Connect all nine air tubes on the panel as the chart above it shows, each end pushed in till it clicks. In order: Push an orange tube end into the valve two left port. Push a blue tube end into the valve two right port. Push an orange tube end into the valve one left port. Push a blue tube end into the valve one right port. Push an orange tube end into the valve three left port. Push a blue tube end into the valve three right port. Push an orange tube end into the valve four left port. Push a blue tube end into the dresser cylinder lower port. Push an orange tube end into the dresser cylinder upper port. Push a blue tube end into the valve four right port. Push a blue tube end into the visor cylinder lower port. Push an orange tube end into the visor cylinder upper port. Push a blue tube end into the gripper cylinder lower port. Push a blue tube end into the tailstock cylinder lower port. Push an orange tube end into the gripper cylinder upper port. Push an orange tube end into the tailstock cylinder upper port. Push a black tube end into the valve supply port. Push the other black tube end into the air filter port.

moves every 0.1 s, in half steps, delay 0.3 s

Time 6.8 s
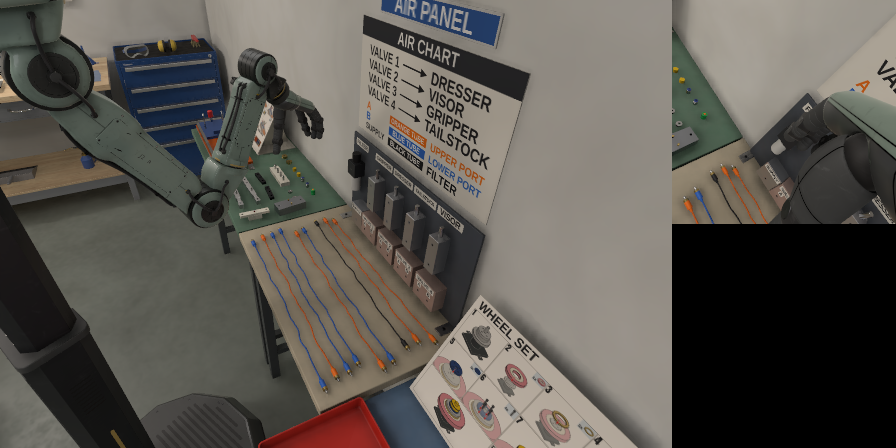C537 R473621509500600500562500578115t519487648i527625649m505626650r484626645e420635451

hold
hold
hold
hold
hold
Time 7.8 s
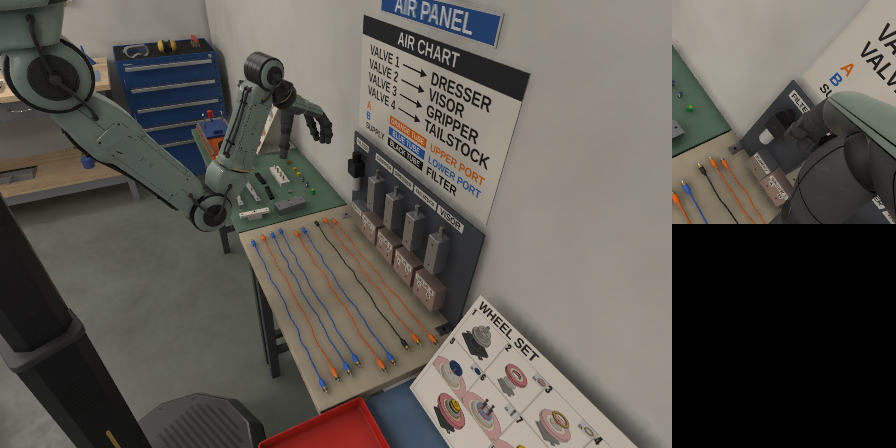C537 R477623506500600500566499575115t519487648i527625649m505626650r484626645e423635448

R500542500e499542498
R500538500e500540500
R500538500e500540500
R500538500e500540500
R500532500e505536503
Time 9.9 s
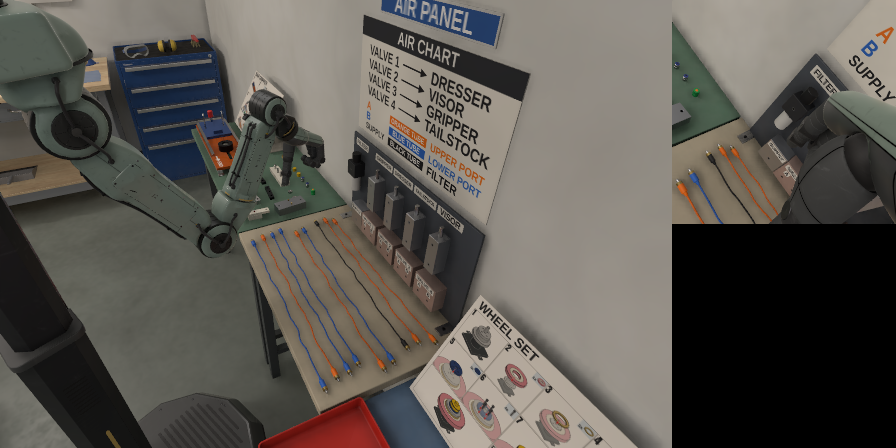C537 R477643506500600500566500575080t520487647i520620650m508552592r487547585e423656449

R489510503501506504500t500507501i500494500
R477520507502512506500t500509501i500491500
R466530510503518510500t500510500i500491500
R456540513502522512500t500510500i500490500
R450546513502526514500t500510500i500490497
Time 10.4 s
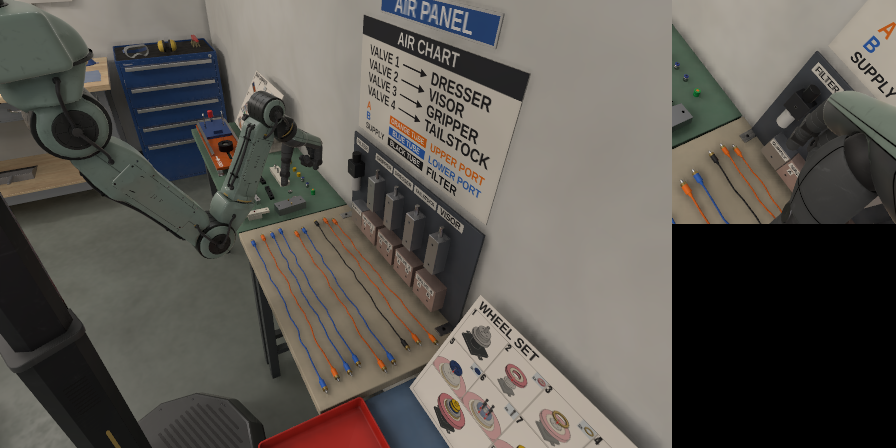C537 R475645506498600501568500573071t520493649i520615650m508552590r487548580e422657448

R448550514504528513500t500510499i500490491
R447552512503528511500t500510495i501491486
R447554510501530510500t500511487i502491484
R447554510503530510500t502511482i502491490
R447556512502530508500t502508486i501496496
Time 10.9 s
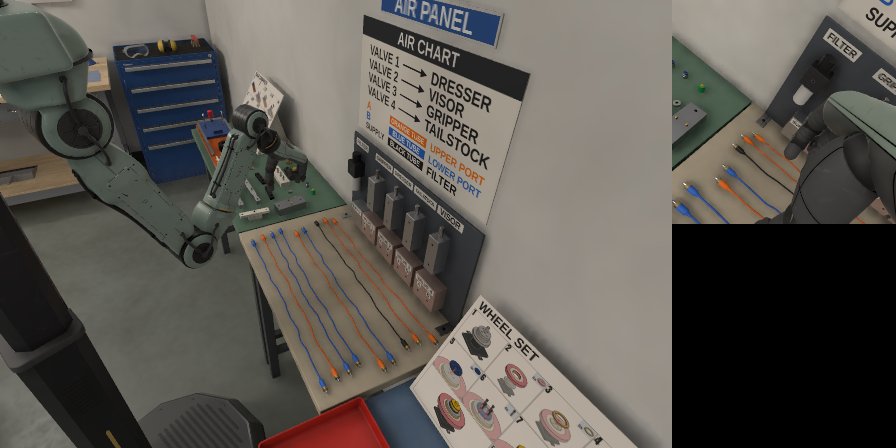C537 R460658510486599506584508553043t520512647i520595641m508552590r487548580e407663444

R448558509502530508500t501505493i501497499
R452558508502530506500t500503498i500496500
R458558506503530503500t500502499
R466546504503524503500i500498500
R478532503502516501500t500503500
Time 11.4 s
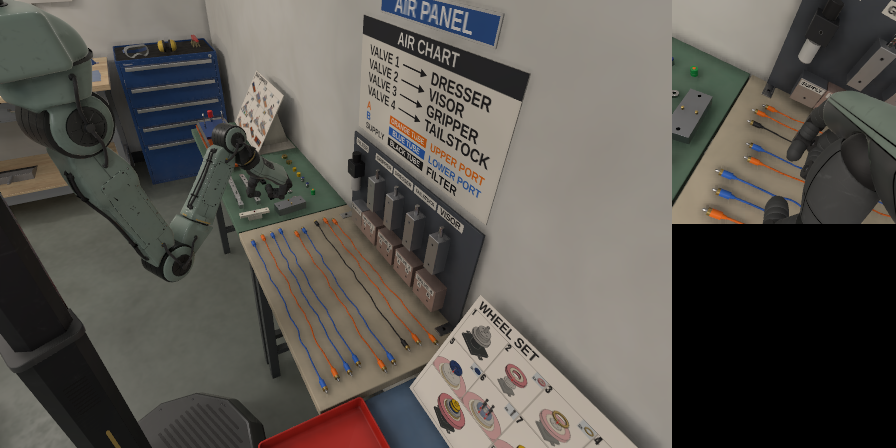C537 R447672513482598512595514529026t522524629i522587631m508552590r487548580e396667437

R488518502500508500500t500501500i500498499
Ri500499500
Rt500501500
R500500500501500502500t500502500i500501500
Rt500502500
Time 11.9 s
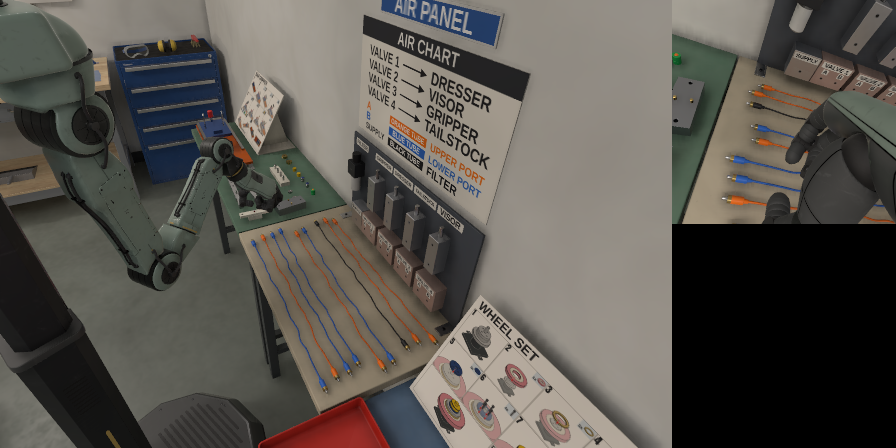C537 R440682514483597517598514513021t522527629i523582630m508552590r487548580e390669431

hold
R498508501499504498500
R494518500501510498500
R487536500504518499500
R483552499505526496500
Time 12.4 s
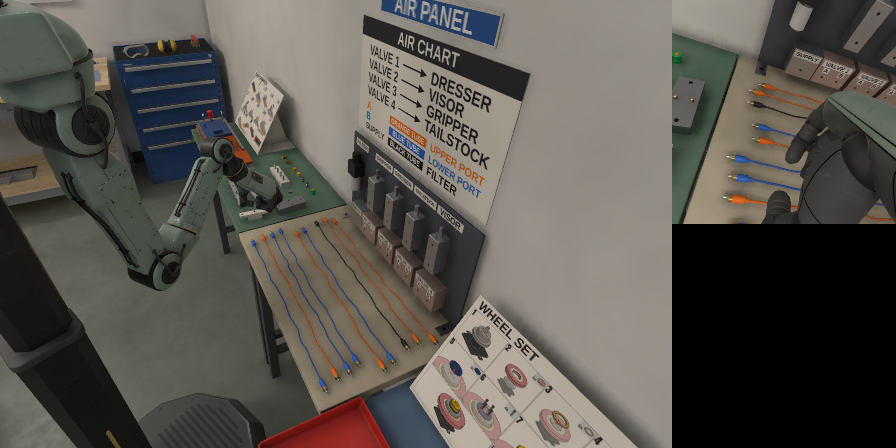C537 R440682514483597517598515512020t522529629i523583630m508552590r487548580e390669431

R480558502506530494500
R482560501508530491500
R487560500510528491500
R494556500511526488500
R500552500511524488500
